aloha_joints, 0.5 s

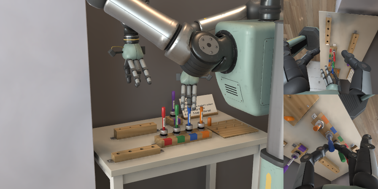R joints 108 7 -110 94 -69 21 33, 480 24 162, -9 4 -100, -81 57 9, 10, tips 0 -13 144, 23 88 141, 0 14 146, -23 82 144. L joints 143 49 -131 117 -80 32 -31, 449 300 300, -5 1 -100, 100 0 -5, 59, tips 0 39 144, 23 -103 129, 0 -38 147, -23 -102 129. Torso joints 698. Base. Camera -890 857 647, 88 -39 -27, -41 -91 -2
[2.497, 0.850, -2.283, 2.045, -1.391, 0.552, -0.547, 0.47, 0.000, 0.039, 0.144, 0.023, -0.103, 0.129, 0.000, -0.038, 0.147, -0.023, -0.102, 0.129, 1.884, 0.122, -1.923, 1.648, -1.201, 0.374, 0.571, 0.08, 0.000, -0.013, 0.144, 0.023, 0.088, 0.141, 0.000, 0.014, 0.146, -0.023, 0.082, 0.144, 0.698, 0.000, 0.000, 0.000]

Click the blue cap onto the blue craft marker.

[2.492, 0.843, -2.285, 2.032, -1.390, 0.555, -0.554, 0.47, 0.000, 0.039, 0.145, 0.023, -0.103, 0.129, 0.000, -0.038, 0.147, -0.023, -0.102, 0.130, 1.854, 0.108, -1.968, 1.631, -1.156, 0.351, 0.567, 0.00, 0.000, 0.015, 0.127, 0.023, 0.090, 0.140, 0.000, -0.029, 0.115, -0.023, 0.082, 0.144, 0.697, 0.000, 0.000, 0.000]
